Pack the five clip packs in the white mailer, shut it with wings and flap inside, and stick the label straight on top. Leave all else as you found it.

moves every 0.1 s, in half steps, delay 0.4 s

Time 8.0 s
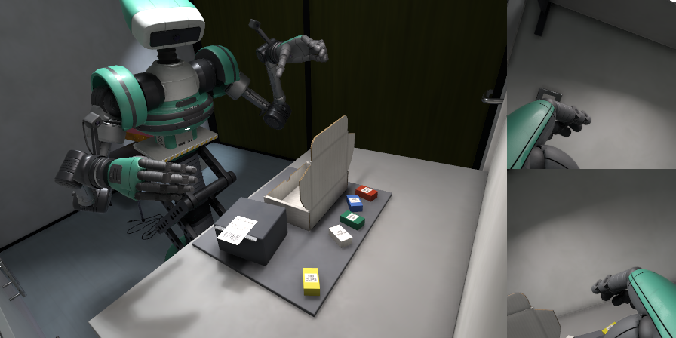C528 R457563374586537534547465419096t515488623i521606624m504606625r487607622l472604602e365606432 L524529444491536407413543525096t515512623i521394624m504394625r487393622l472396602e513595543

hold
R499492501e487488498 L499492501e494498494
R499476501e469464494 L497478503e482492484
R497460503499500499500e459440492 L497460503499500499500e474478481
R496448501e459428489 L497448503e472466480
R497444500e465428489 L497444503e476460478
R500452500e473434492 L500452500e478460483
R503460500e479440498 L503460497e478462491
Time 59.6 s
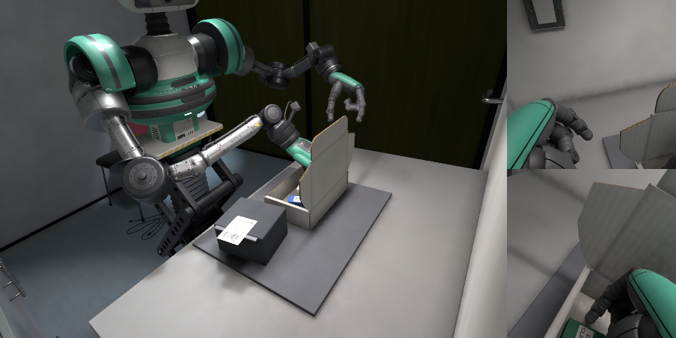C528 R533602421515597516581497441019t515522624i515566626m506545563r490543556l479542551e431575388 L554569441475583451418509556042t515492624i515415626m506457574r490460566l479461560e518558555

R479400487476504492500m500499504r500500502l501500502
R485396481475504494500m500500502r500500502
R489400477473506492500m500500502r500500502l500500502
R498406466472508494500r500500502l500500502e529448484
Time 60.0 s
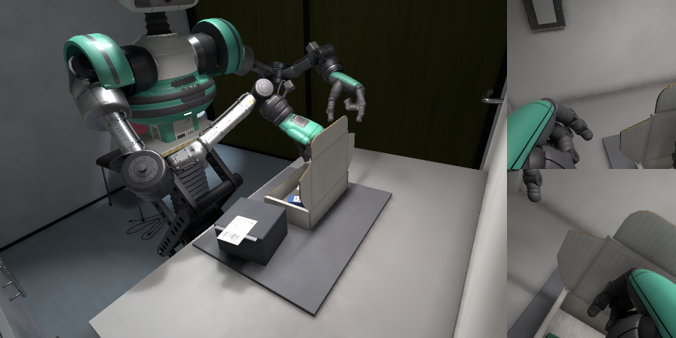C528 R530584420519598507579488440027t515518624i515575626m506545570r490540562l478539556e434570385 L554569441475583451418509556042t515492624i515415626m506457574r490460566l479461560e518558555

R507418458472508494500m500499501r500500502e526446481
R517438451475508494500m500499501e517454483
R521460452478508494500r500500501
R519478462485506495500
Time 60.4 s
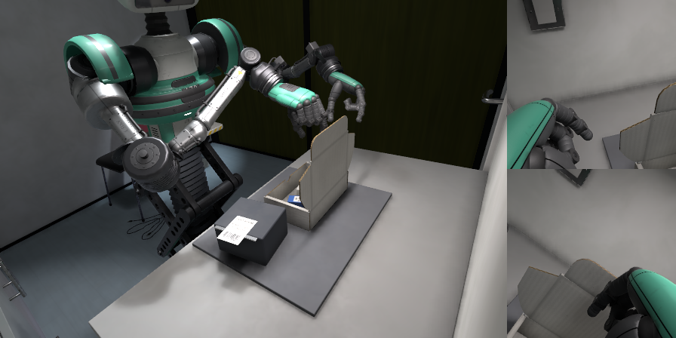C528 R527563414525596488576473441026t515519624i515575626m506544573r490540564l478539558e439562382 L554569441475583451418509556042t515492624i515415626m506457574r490460566l479461560e518558555

R513494476490504498500
R506500489
hold
hold
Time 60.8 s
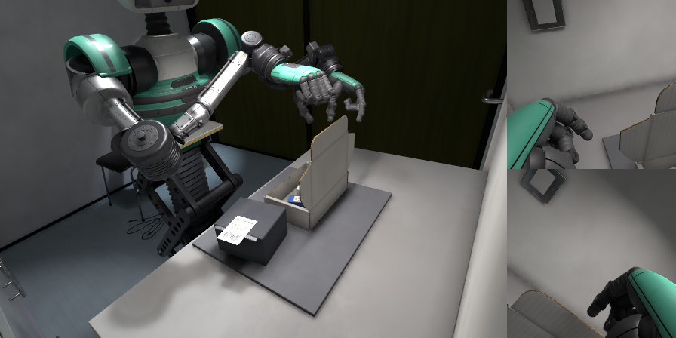C528 R531551404528591469571459443025t515519624i515575626m506543574r490540566l478539559e443553379 L554569441475583451418509556042t515492624i515415626m506457574r490460566l479461560e518558555

R500504497504498496500t500503500i500495500
R500510494510494490500t500505500i500493500
R500516489519488485500t500505500i500493500
R499522487523486481500t500505500i500493499
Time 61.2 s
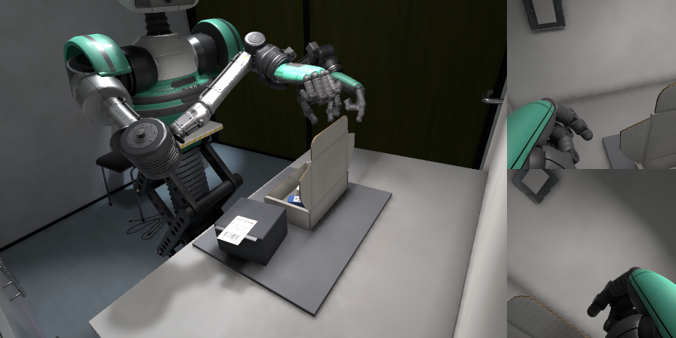C528 R532551402527590467570458443025t515519624i515575626m506543574r490540566l478539559e444552378 L554569441475583451418509556042t515492624i515415626m506457574r490460566l479461560e518558555

R500524486526484478500t500504500i500493500
R500524489525484479500t500504500i500494500
R500518492519488485500t500505500i500494500
R500512494513494490500t500505500i501493500e468510489
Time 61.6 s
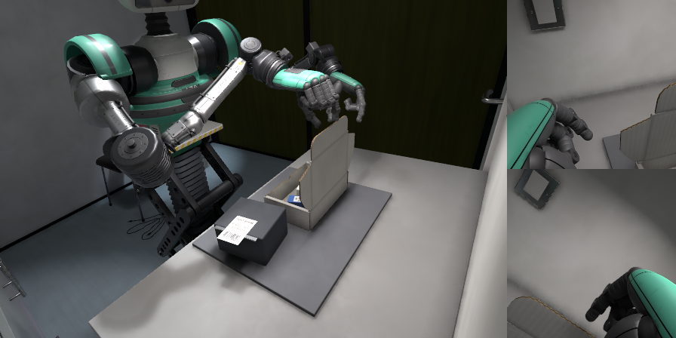C528 R533554401536590477570457443017t515523624i515568626m506543574r490540566l478539559e439555377 L554569441475583451418509556042t515492624i515415626m506457574r490460566l479461560e518558555

R500506497506498494500t500505500i501493500
Rt500505500i501493500
Rt500505500i501494499
R499498499500500500500t500505500
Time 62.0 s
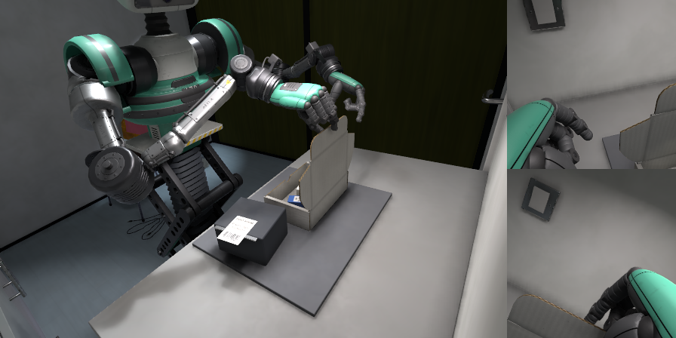C528 R533558399549587495570457443008t515529625i515560626m506543574r490540566l478539559e427562374 L554569441475583451418509556042t515492624i515415626m506457574r490460566l479461560e518558555

Rt500505500
Rt500504499i500496499
R500500500t501509497i502490497m500500498r500500498l500500499
Rt501514494i503483493m500500497r500500497l501500497
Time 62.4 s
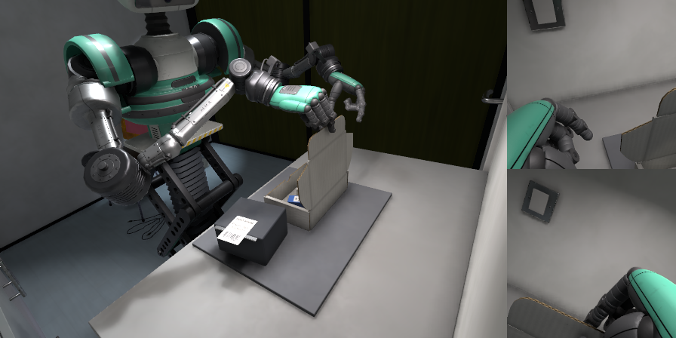C528 R533558399550586496570457443000t515535625i517553626m506543574r490540566l478539559e425562373 L554569441475583451418509556042t515492624i515415626m506457574r490460566l479461560e518558555

Rt501516494i503483493m500500497r500500497
Rt501517494m500500497r500500497l501501497
R499498501499500499500m500500497r500500497
R497500503496500496500m500500497r500500497l500500498
